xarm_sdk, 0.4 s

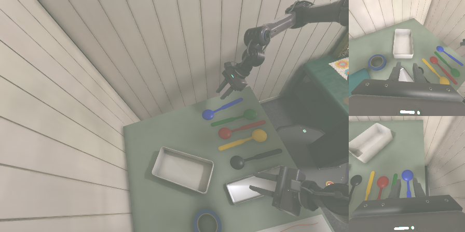R 531 -219 149, 63 19 -76, 29 -96 0, 32. L 511 191 248, 64 -38 -67, -50 -86 0, 32. Camera 647 254 879, 14 -48 -87, -97 9 -20
right.set_servo_cartesian([531.4, -219.1, 148.7, 180.0, -40.8, 16.6])
right.set_gripper_position(247)
left.set_servo_cartesian([511.5, 191.0, 248.0, 179.8, -48.1, -30.0])
left.set_gripper_position(250)

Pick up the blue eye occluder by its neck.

right.set_servo_cartesian([531.3, -219.1, 111.7, 180.0, -40.8, 16.6])
left.set_servo_cartesian([510.8, 191.1, 211.0, 179.8, -48.1, -30.0])
